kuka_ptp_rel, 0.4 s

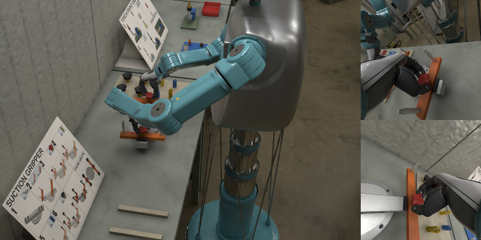R joints 18 15 -46 102 -13 -91 71, 428 -132 944, 0 0 -100, 89 -46 0, 32, tips 15 23 124, 24 71 125, 6 69 125. L joints 54 25 -74 69 97 -73 -90, 406 97 943, 0 -1 -100, 54 84 0, 32, tips 16 -23 124, 24 -70 125, 6 -70 125. Torso joints 483. Base. Camera 20 1511 2167, 13 -77 -63, -99 -17 1

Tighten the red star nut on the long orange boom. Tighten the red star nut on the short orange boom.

R: PTP_REL {A1 0.05, A2 4.70, A3 -1.02, A4 2.64, A5 5.60, A6 6.82, A7 -7.43}
R: GRIP(38.7)
R: SET_thumb({thumb_x -0.5, thumb_y -8.5, thumb_z 1.2})
R: SET_index({index_x 0.7, index_y 6.0, index_z 0.6})
R: SET_middle({middle_x -0.2, middle_y 6.0, middle_z 0.7})
L: PTP_REL {A1 -2.66, A2 4.01, A3 1.67, A4 6.45, A5 -2.64, A6 7.12, A7 11.23}
L: GRIP(39.1)
L: SET_thumb({thumb_x 0.0, thumb_y 9.8, thumb_z 1.5})
L: SET_index({index_x 0.5, index_y -7.2, index_z 0.6})
L: SET_middle({middle_x -0.1, middle_y -6.7, middle_z 0.7})
